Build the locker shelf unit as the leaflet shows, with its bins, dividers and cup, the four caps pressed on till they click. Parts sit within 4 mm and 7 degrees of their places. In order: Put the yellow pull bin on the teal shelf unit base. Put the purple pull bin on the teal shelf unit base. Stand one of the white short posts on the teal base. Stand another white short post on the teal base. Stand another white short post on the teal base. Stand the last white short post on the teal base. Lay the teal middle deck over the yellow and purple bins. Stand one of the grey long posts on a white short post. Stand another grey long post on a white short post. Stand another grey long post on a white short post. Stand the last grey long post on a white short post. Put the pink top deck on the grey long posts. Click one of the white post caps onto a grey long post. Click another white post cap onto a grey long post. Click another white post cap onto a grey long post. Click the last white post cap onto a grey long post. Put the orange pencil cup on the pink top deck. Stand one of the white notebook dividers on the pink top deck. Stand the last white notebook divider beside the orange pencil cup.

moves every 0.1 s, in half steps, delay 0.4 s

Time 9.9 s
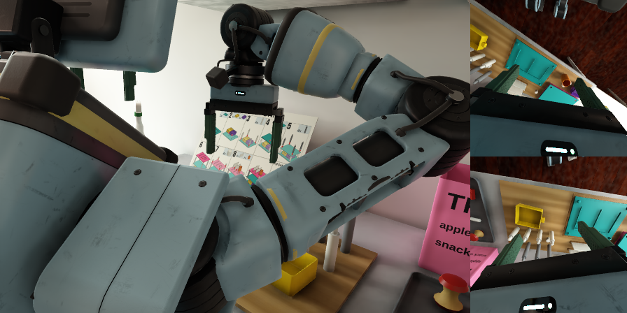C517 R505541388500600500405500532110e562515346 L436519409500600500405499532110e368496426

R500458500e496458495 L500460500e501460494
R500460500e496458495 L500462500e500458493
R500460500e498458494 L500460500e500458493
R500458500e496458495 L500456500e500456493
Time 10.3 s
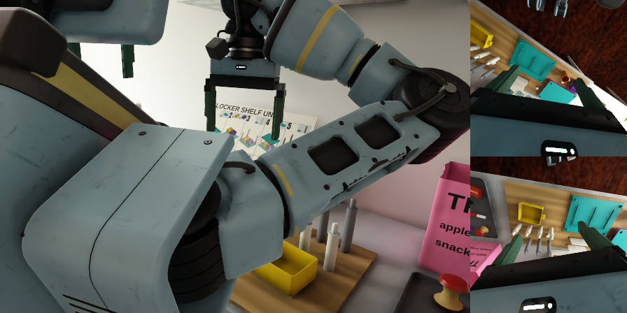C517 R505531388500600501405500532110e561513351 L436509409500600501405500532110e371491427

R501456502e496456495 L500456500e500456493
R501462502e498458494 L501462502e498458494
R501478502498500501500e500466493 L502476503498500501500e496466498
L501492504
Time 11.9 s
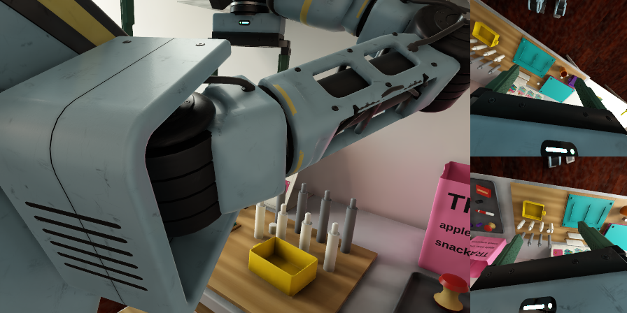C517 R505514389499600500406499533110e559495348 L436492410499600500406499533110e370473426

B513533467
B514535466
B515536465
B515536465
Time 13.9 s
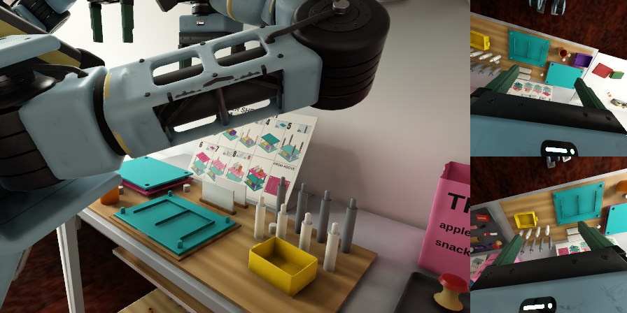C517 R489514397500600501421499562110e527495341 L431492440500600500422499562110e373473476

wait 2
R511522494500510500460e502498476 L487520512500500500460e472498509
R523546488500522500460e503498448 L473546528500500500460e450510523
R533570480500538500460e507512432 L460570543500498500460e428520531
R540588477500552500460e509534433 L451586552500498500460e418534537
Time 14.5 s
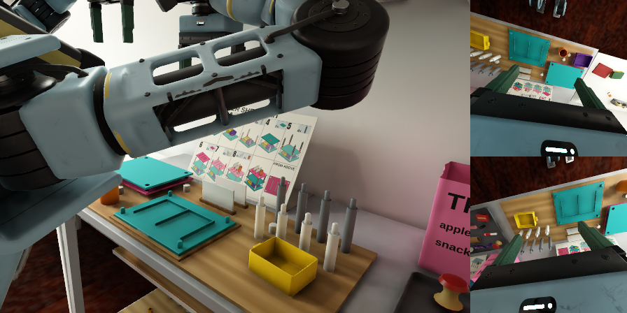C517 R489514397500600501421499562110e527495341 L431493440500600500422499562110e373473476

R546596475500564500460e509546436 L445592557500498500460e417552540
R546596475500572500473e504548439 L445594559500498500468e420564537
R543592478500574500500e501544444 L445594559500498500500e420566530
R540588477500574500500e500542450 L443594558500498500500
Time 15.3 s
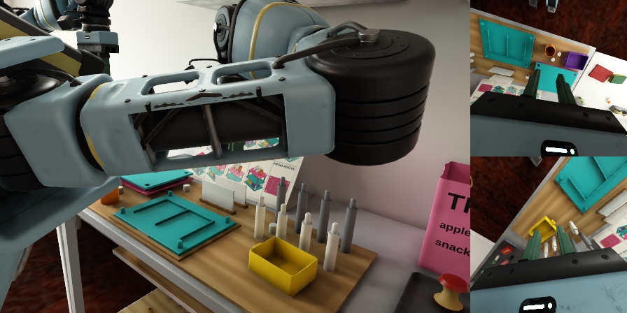C517 R501542390500600500471500596032e529505319 L415519456500600500421500561032e346488488

R546596475502566499500 L443594558500498500500
R544592475500558497500 L443594558502496499500
R534572479499542498500 L443596558
R525550486500524500500 L443594558501498502500
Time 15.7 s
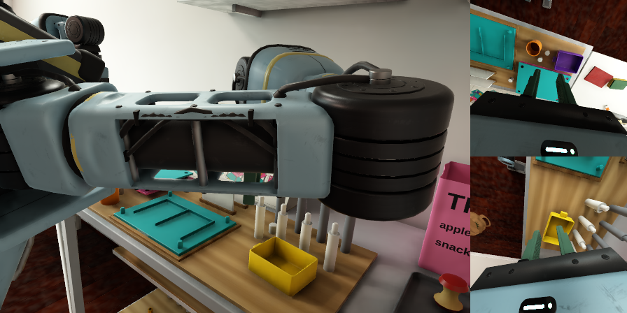C517 R510561385499600500525500597032e528513309 L403540468500600500419500559032e329503490

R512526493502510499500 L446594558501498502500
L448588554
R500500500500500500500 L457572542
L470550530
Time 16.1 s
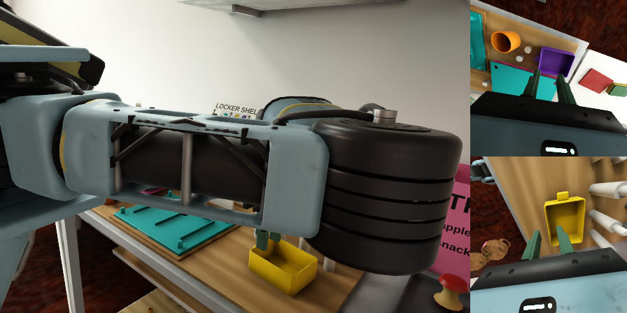C517 R520582379500600500568501573032e526519303 L389564482501600500418500558032e312515485

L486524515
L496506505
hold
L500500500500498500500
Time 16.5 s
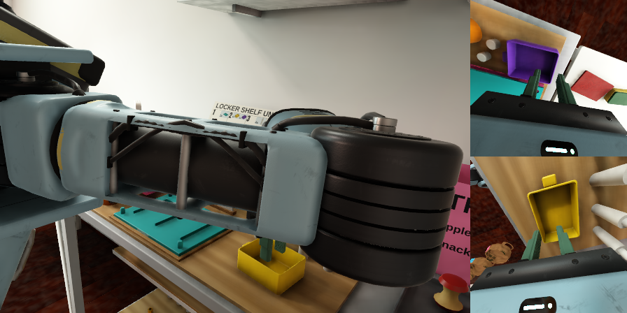C517 R521585378500600500571500570032e526520302 L378582493500600500418500557032e303520480

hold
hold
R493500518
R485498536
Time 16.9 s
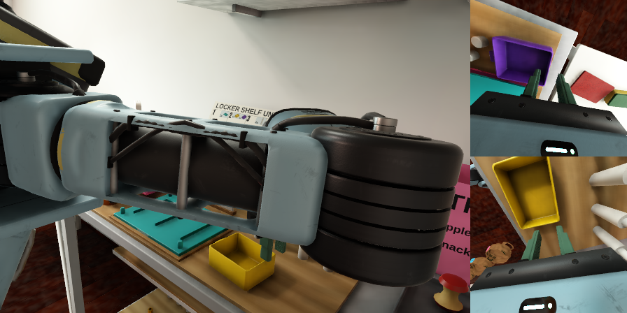C517 R521585378500600500571500570032e526520302 L376585495500600500418500557032e302521479

R477498555
R473498563
R477498555
R484500539
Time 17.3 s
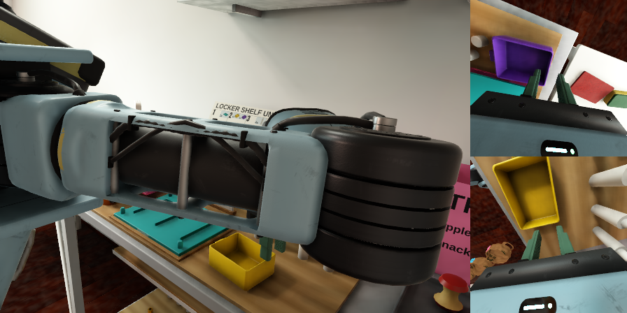C517 R521585380500600500571500570032e526520303 L376585495500600500417500556032e302521479

R492500519
R496500505
hold
hold
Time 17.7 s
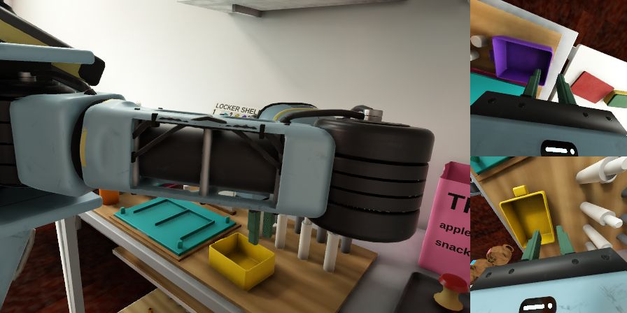C517 R516585392499600500571500570032e530521316 L376585495500600500417500556032e302521479

R500520500500498497500
R500538500
R499546498e501506504
R502540499e500508503
R500530500e500508503
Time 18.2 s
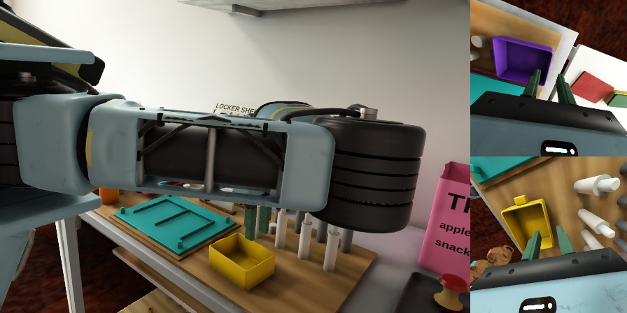C517 R514585394499600500571500570032e530521319 L376585495500600500418500557032e302521479

R500522500500500500468
hold
hold
hold
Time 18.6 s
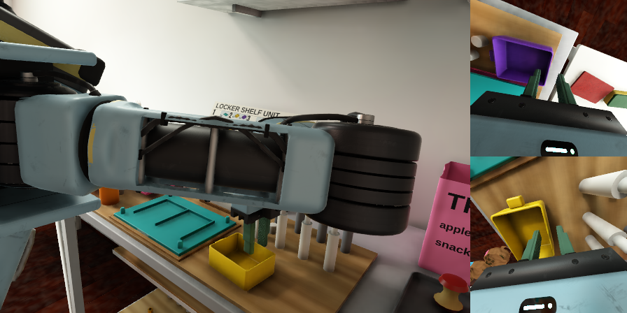C517 R514593394500600500571500571032e530523320 L376585495500600500417500556032e302521479

hold
hold
R500496500
R500476500
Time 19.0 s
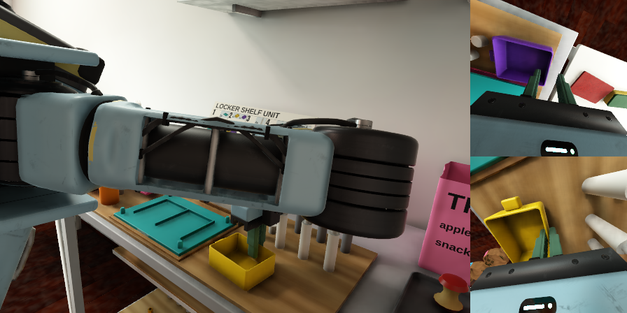C517 R514596394500600500571500571003e530524321 L376585495500600500417500557032e302521479

R498452501
R489446506500494500500
R478452517500488500500
R449468538500474500500
R422484559500458500500
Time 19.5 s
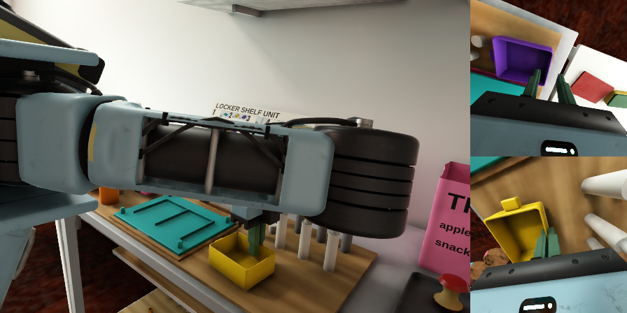C517 R514594394501600500571499571003e530523320 L376585495500600500417500557032e302521479

R403496571497442500500e500494613
R398500574497430500500e491496622
R401500575500424500500e482498619
R404500572500422500500e474500615
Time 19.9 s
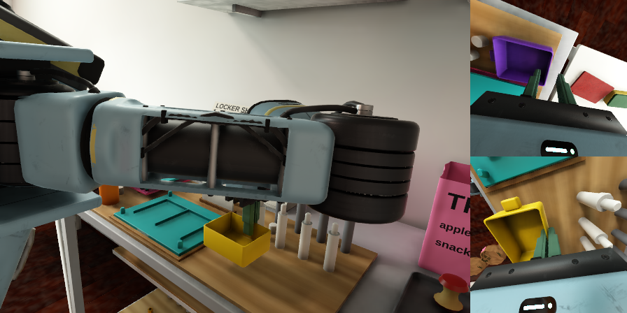C517 R509584398501600501563499577003e531520324 L376585495500600500418500557032e302521479

R407500570500420500500e464498612
R407500570498420501500
R403500573498422501500
R399500576500424500500
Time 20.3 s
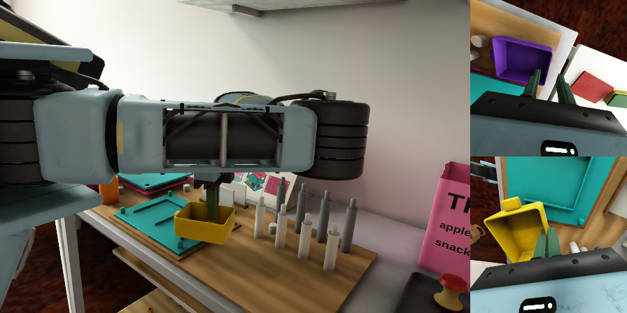C517 R488584414501600500519500598003e529520349 L376585495500600500417500556032e302521479

R401500575500434500500
R406502568500446500500
R427510553500460500500e438502567
R454516535500474500500
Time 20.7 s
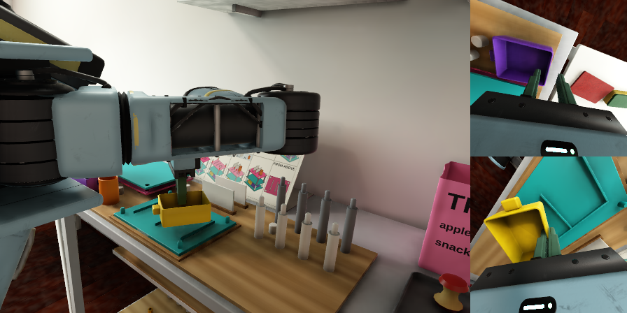C517 R467584429500600500460500592003e520520374 L376585495500600500417500557032e302521479

R480512517500488500500
hold
R500500500
hold
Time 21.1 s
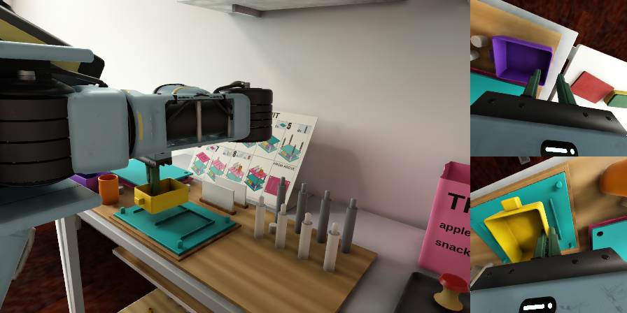C517 R447585443500600500426500567003e505521393 L376585495500600500417500556032e302521479

R499502498
R504512495503500500500
R508522491
R507526492
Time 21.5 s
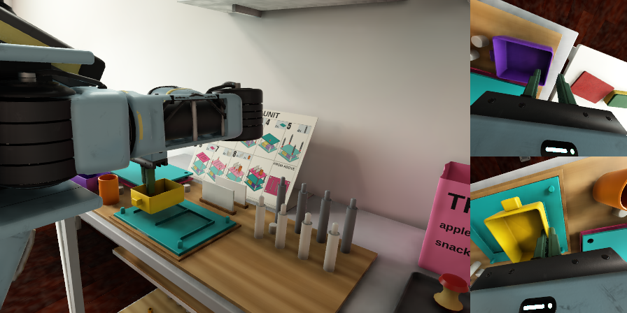C517 R445587445500600500423500563003e502522395 L376585495500600500418500557032e302521479

R503524498
R501520502
R501514502
R502508503
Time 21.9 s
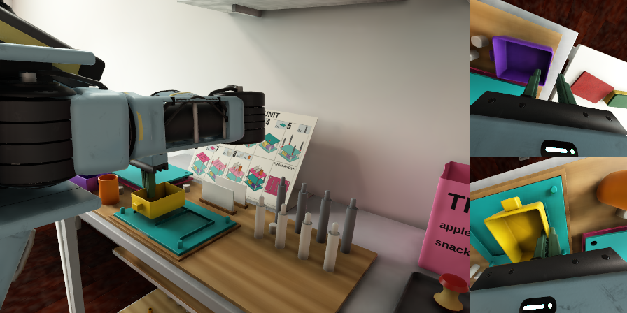C517 R445589444500600501423499563003e503523394 L376585495500600500417500557032e302521479

R505504504
R505504504
hold
R502504503
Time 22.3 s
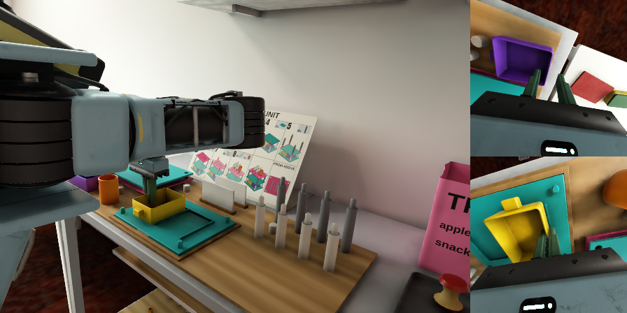C517 R446593444499600501423499563003e503525394 L376585495500600500417500556032e302521479

hold
L500502500
L501518502
L503536500500502500500
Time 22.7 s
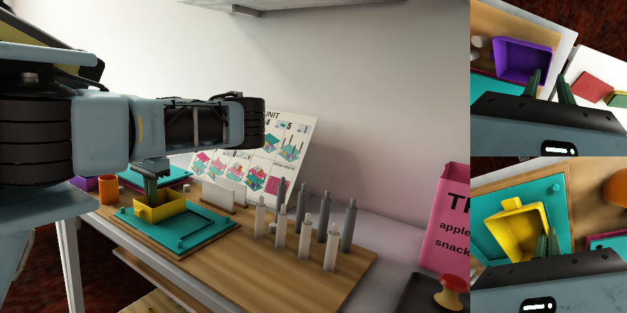C517 R446593445499600501423499563003e503526394 L376585495500600500417500556032e302521479

L502542499
L502540499e505502504
L503530500
R501504502503500498518 L501520502500500500468
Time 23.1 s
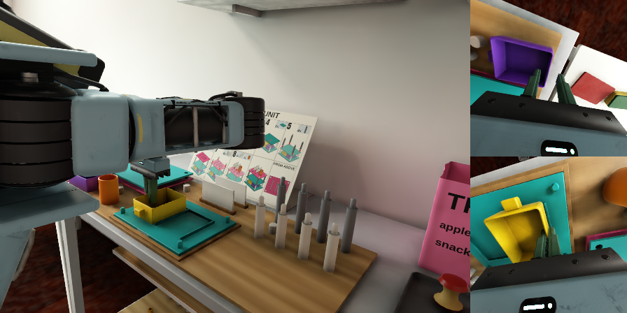C517 R446593445499600501423499563003e503526394 L376588495500600500418500557032e302522479

hold
hold
hold
L500500500
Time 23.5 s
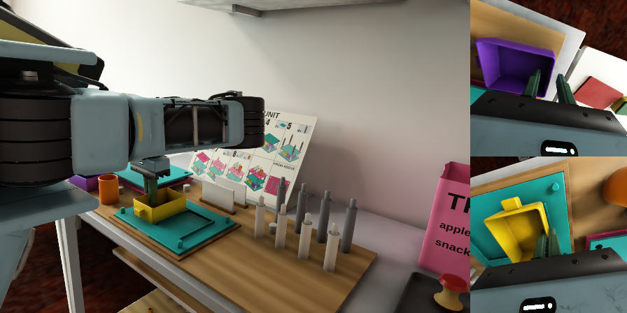C517 R446593445499600501423499563003e503525394 L377595495500600500418500557032e303523480

hold
R500496500 L500496500
R500474500 L500476500
R502452499498502501500 L500448500
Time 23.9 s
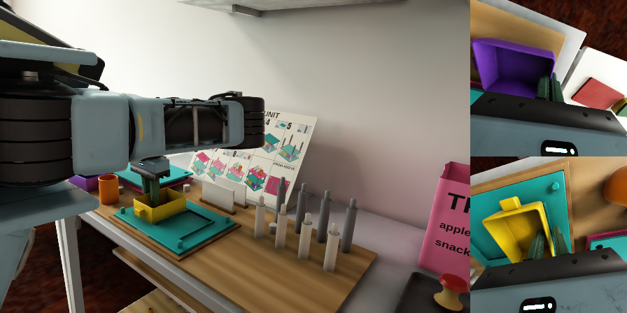C517 R446594445500600502423499563021e503526394 L377596495500600500418500557003e303523480

R503450498501506502500 L500416497
R511462494500508500500 L505396496500502500500
R538470484500514500500 L526402485500508500500
R570474473498520501524 L550424470500514500500
R595476463498522501500 L582454453500524500500e571482541
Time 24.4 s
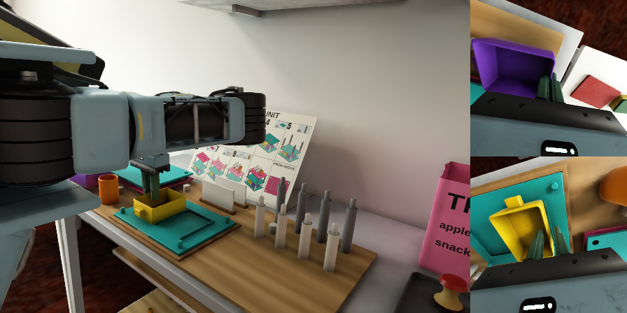C517 R446589445500600502423499564021e504523393 L377591495500600500418500557002e303522480

R609474455498524501500e565482416 L603480440498536501500e596484548
R615472453500530500500 L610496437498544501500e610488547
R618472454500536500500 L612500436500550500500
R616478451498540501500 L611502434500554500500
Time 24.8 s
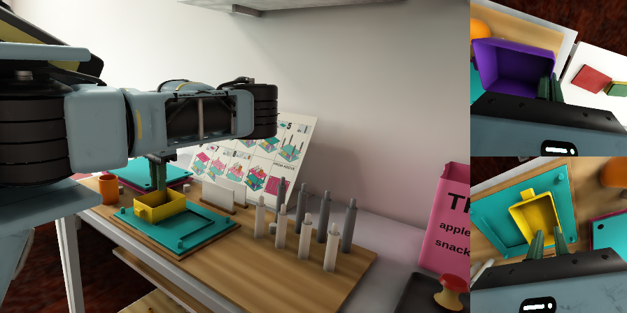C517 R454581442500600502430499571022e510519387 L382571492500600501421500562002e306518482

R617474452498540501500 L611500434499556498500
R615474453500538500500 L611500434499558498500e626494508
R615474453500536500500 L612500436502560499500e632492496
R614474455500534500500 L610498437502562499500e629496485
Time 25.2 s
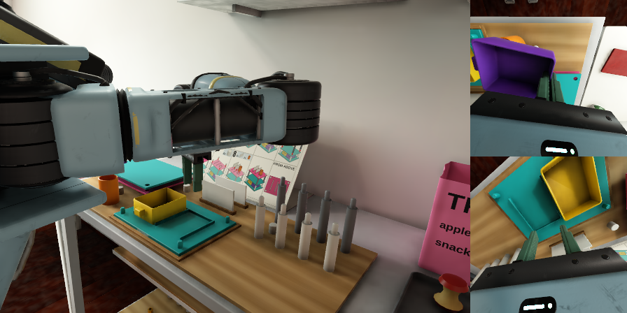C517 R479576432500600501447499585045e523516368 L405569479499600501444499583002e329515491

R609476458500528500500 L609500435499562498500e622500476
R585480466500520500500 L609500435499558498500e618500467
R559486475500512500500 L609500435500556500500e619500455
R530494487 L609500435500554500500e616502445
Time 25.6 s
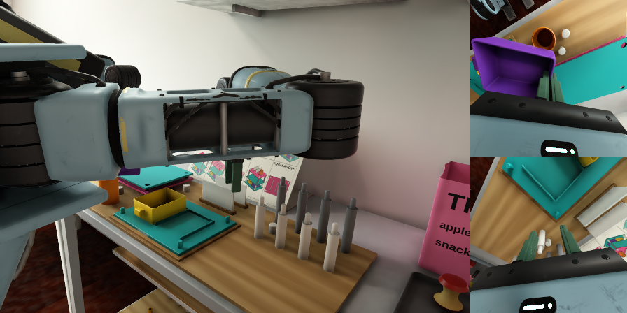C517 R504570422500600501474499596045e529514349 L429569465500600501485499599002e358514493

R510498497 L610498437500550497500e606502438
R501500502499500498500 L609504438500544497500e600504430
L603516440499538498500e593510425
L580548453500526500500e566526438
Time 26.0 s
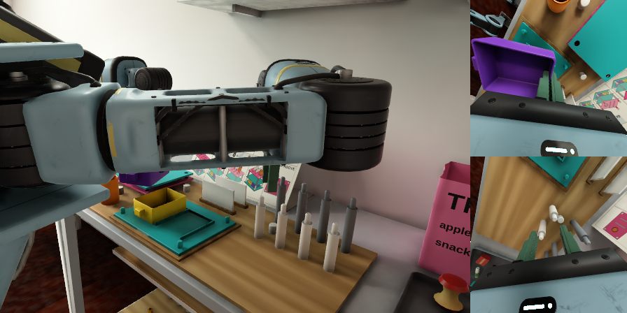C517 R523566415500600501489499599045e531513337 L452569451499600500529500596002e384514486

L553574470500512497500e540540457
L524576489500504497500e519542478
L507562500e507534492
L501536504
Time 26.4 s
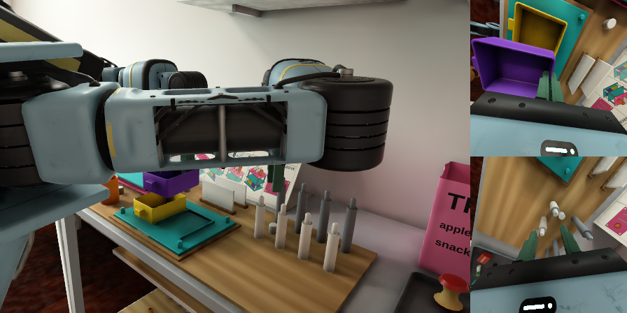C517 R524566414500600500490500599045e531513337 L476570437499600500559500581002e407515471

L500512503
hold
hold
hold
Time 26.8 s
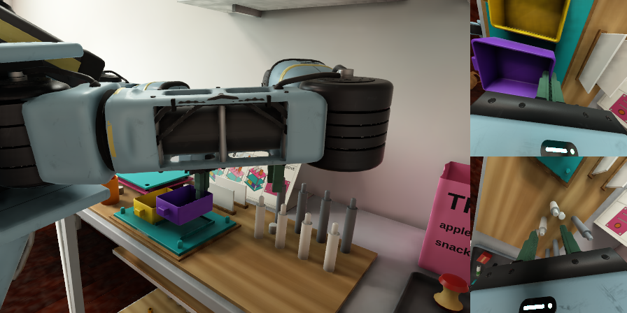C517 R524566414500600500490500599045e531513337 L483585433500600501564499576002e413523464

L498500501
L495508504502498503500
L489520508506498505500
L487528510509498506500
L492526506
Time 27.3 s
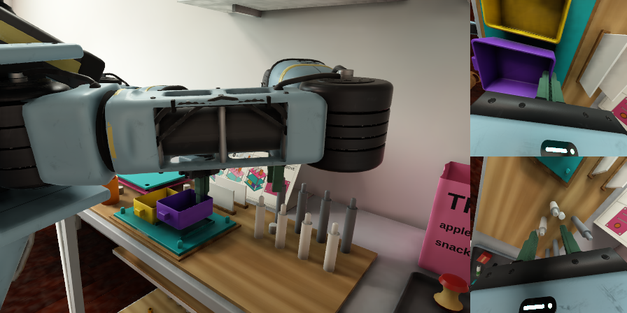C517 R524566414500600501490499599045e531513337 L483586433501600501564499577002e413524464

L498522501
L501518502
L504516502
R500500500 L504514505
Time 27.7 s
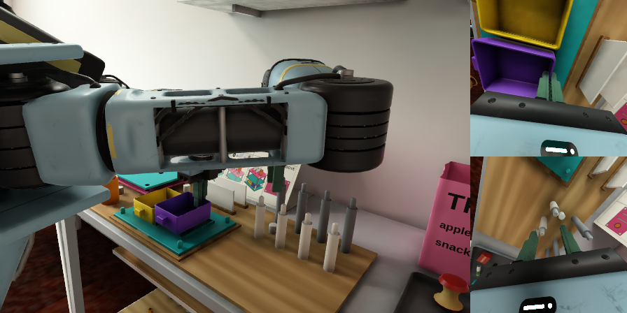C517 R524566414500600501490499599045e531513337 L481589434498600504563498577002e413525464

L505514506
hold
hold
hold
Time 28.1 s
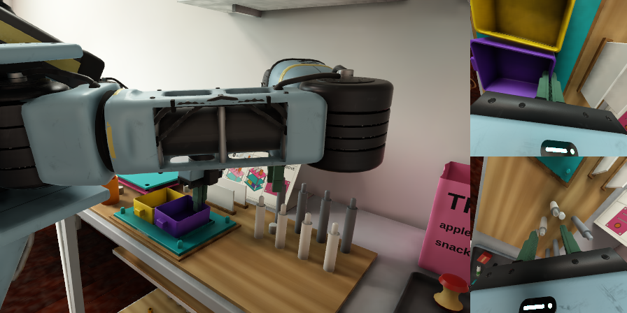C517 R524566414500600501490499599045e531513337 L481592435496600505563499578003e414527463

L502494506
L502478503
L505468494
L506472485
L504484485
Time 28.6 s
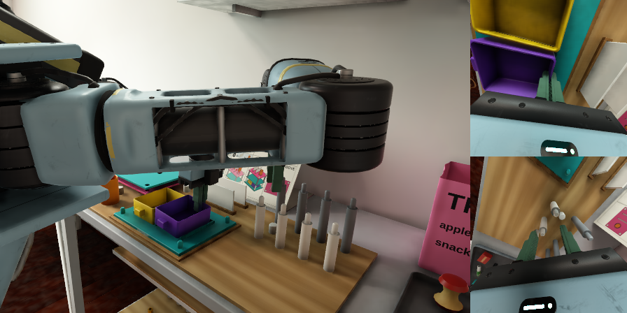C517 R524566414500600501490499599045e531513337 L481592435496600505563499578002e414527463

L501494494
hold
hold
L495510504492502499500
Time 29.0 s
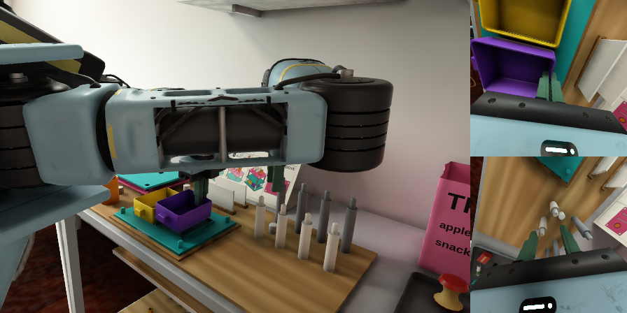C517 R524566414500600501490499599045e531513337 L482588434498600506563497578002e414525463

L493522508486504498500e483514518
L493528508
L498524504
L502520499
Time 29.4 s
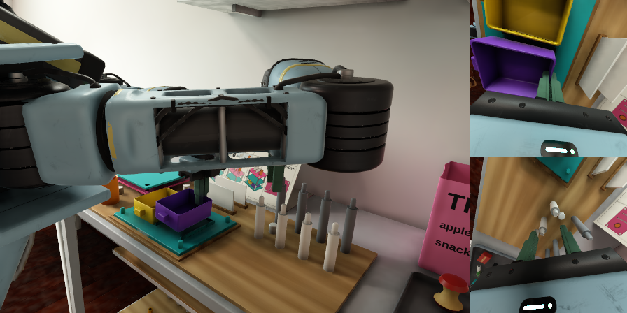C517 R524566414500600501490499599045e531513337 L482587433497600506563497578002e414524462

L503514500
L505514504
L505512506
hold
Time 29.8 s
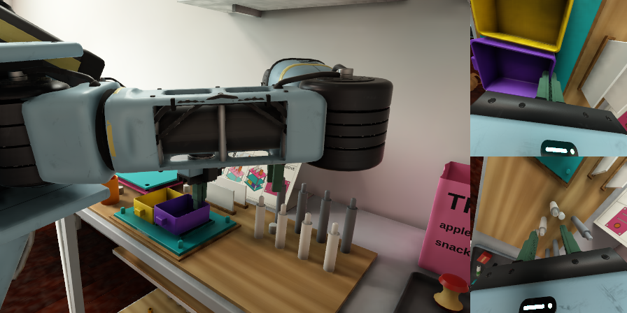C517 R524566414500600501490499599045e531513337 L481591434498600499564502576002e412527465

hold
L501512504
hold
L501508504
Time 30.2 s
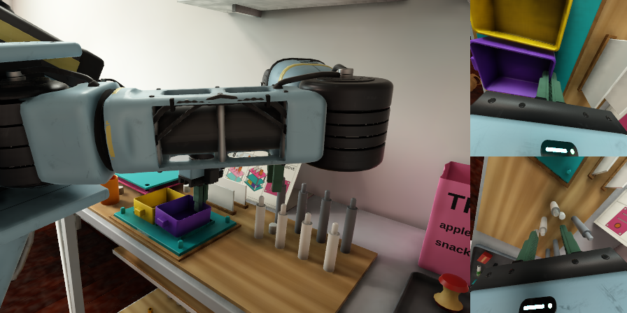C517 R524566414500600501490499599045e531513337 L482593435498600500564502577003e412528464

L501492504
L501476504
L502468493
L505472484
L504484485
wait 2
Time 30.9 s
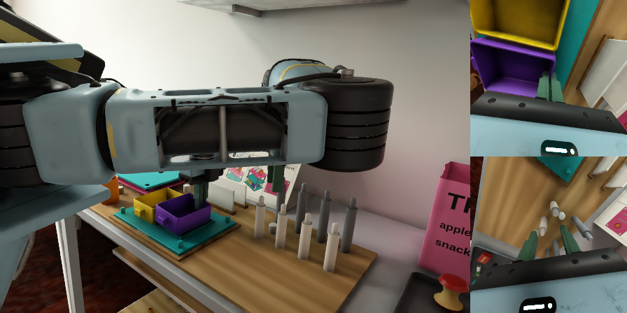C517 R524566414500600501490500599045e531513337 L482591435498600499564502576002e412527465

hold
L495512506496500495500
L490524510492498493500
L492528509494498495500
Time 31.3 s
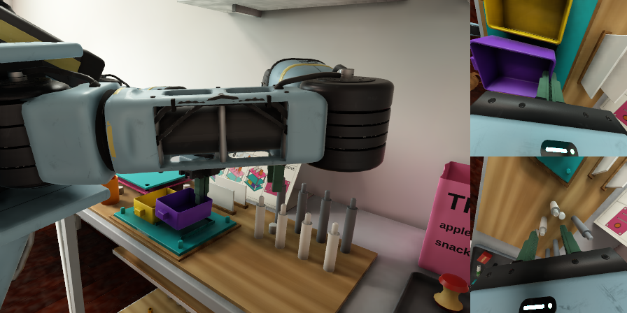C517 R524566414500600501490499599045e531513337 L482587433498600500564501576002e413525464

L498526504
L502520499
L503516500
L502516503e498502501
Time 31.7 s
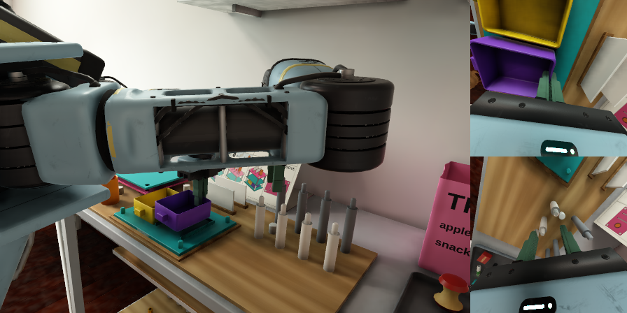C517 R524566414500600501490499599045e531513337 L481589434501600497564501577002e410527466

L505514506
hold
hold
hold
